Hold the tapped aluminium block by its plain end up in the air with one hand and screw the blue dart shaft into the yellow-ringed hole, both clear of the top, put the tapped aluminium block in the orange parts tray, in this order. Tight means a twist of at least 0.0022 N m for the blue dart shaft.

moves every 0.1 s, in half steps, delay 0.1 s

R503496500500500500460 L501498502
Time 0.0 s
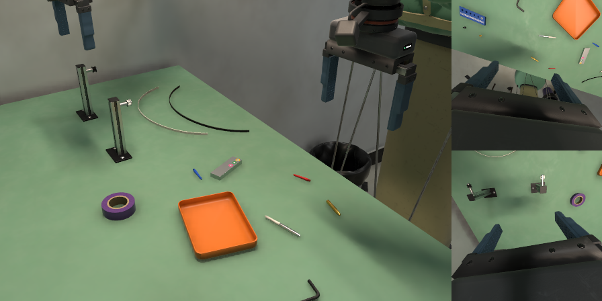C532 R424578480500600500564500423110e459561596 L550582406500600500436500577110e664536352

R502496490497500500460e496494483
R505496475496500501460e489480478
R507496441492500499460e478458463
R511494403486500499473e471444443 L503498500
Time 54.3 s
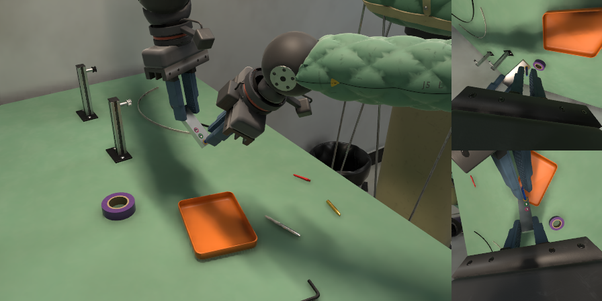C532 R484596431513599491442500418024e449510556 L494601422446575539489539409013e641544355

L503498503558416457500e492518507
L501496502563416456500
L501496502563414456500
L501498504561414455500
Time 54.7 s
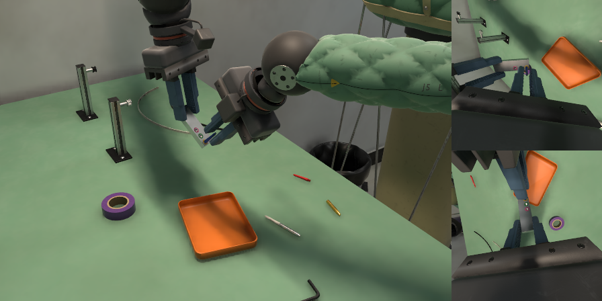C532 R484596431513599491442500418024e449510556 L494601422446575539550565443013e641546356

L500496503560414456500
L500498503563412456500e492524509
L501498502563414456500
L503496503561416457500
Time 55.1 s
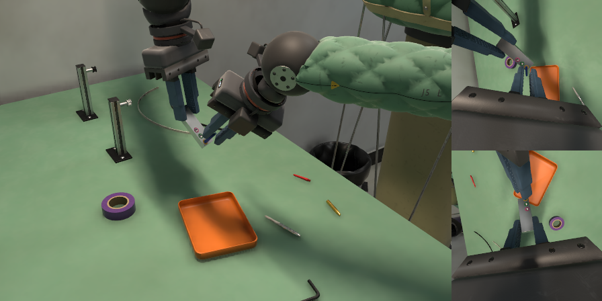C532 R484596431513599491442500418024e449510556 L494601422446575538583554513013e642551357

L501498504561414455500
L501498504561414455500e491524511
L500496503563412456500
L501498502564412455500
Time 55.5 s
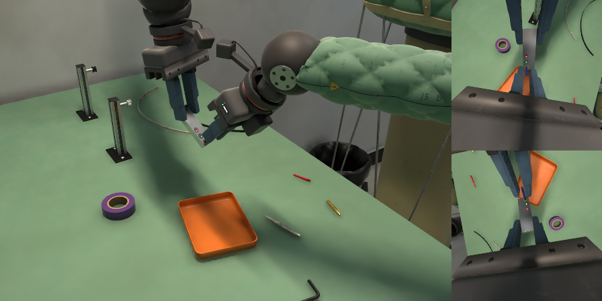C532 R484596431513599491442500418024e449510556 L494601423446575538565508575013e643555359

L501498502566408453500
L501498502564410455500e492526512
L501498502566410453500
L500496503564412455500
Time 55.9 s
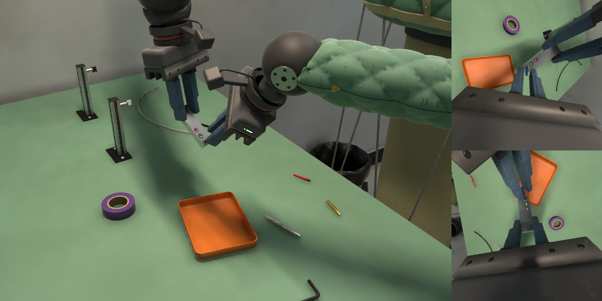C532 R484596431513599491442500418024e449510556 L494601422446575538502455590013e644561361

L501498504564412455487
L501496504549432465500
L501498502522468483500
hold
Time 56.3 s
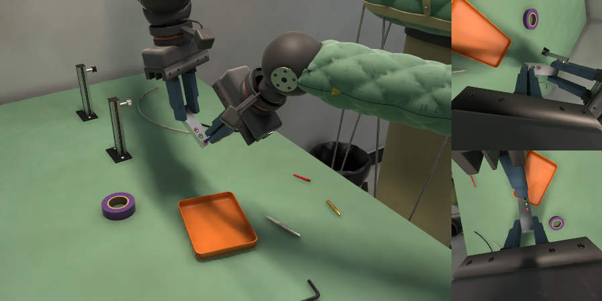C532 R484596431513599491442500418024e449510556 L494601423446575539447434553003e644566363

L501498502
L501498502500500500500
hold
L501496502484522512500e489490496
L501496502458556528500
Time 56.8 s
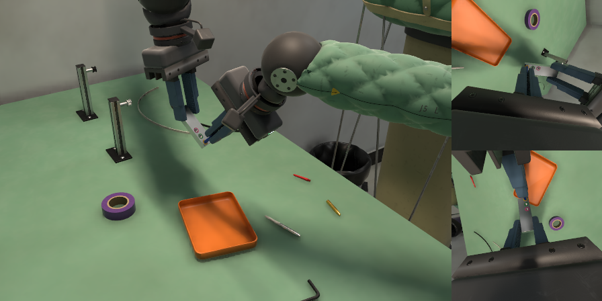C532 R484596431513599491442500418024e449510557 L494601422446575539447434553003e644566363

L501496502440580541500
L500498503436586545500
L501498502434590547500e488476492
L501496502434592547500
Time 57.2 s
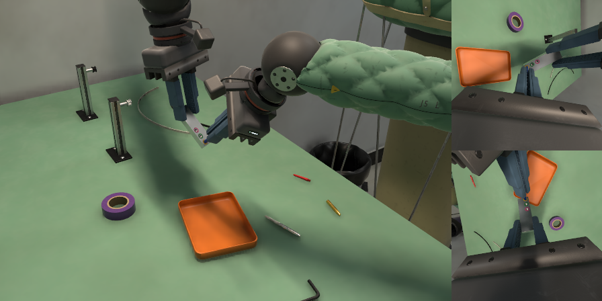C532 R483596432513599491442500418024e448510557 L494602423446575538504457590003e644562361

L501496502434592547500
L501498504436590545500
L501496502434590547500e486480493
L503496503434590547500
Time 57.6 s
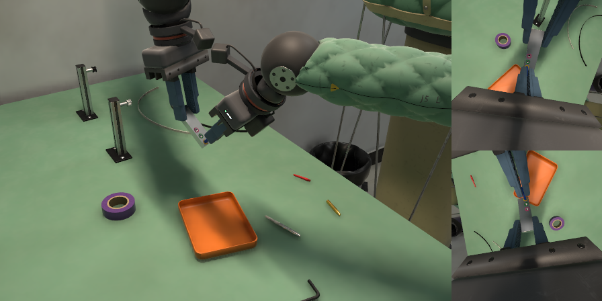C532 R484596432513599491442500418024e449510556 L494601422446575539567510574003e643557359

L503496503436588545500
L501498504437586544500e485480495
L500496503440586544500
L501496504439586543500
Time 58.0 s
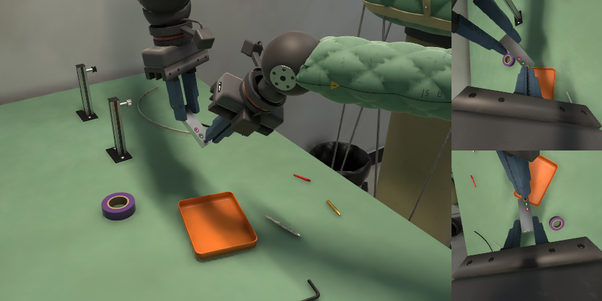C532 R484596432514599491442501418024e449510556 L494601422446575538583555509003e642552358

L503498503437586544500
L501498502519472486500e491510505
hold
hold
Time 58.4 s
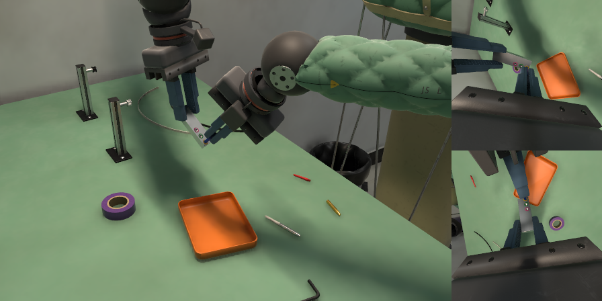C532 R484596431513599491442500418024e449510556 L494601422446575538573564478003e642549357

hold
L501496502500500500500
L500496503488514508500
L500496503466546525500
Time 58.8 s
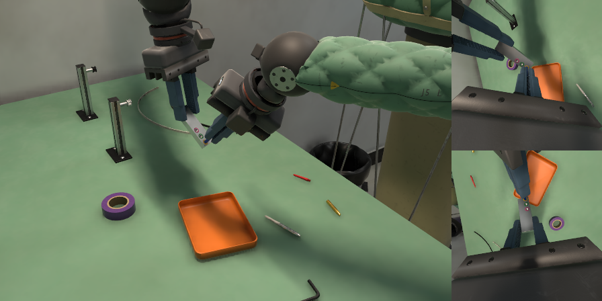C532 R484596431513599491442500418024e449510556 L494601422446575539580560496003e642550357

L503498503448572538500
L503498503443580541500
L501498502448572538500
L501496502458556528500e483488499
